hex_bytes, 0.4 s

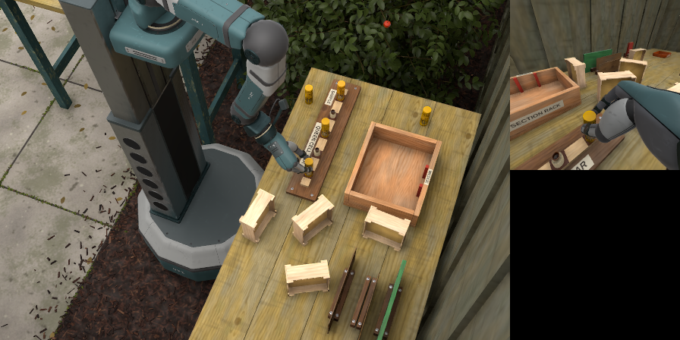R 26 1575 886, 63 77 12, 18 0 -98, 9, tips 17 30 124, 16 62 125, 6 45 63. Camera 1662, -7 87 48, 100 8 0

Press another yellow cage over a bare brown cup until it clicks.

82E8077D0800800800FFF8067AE8147F28548128017FF81A
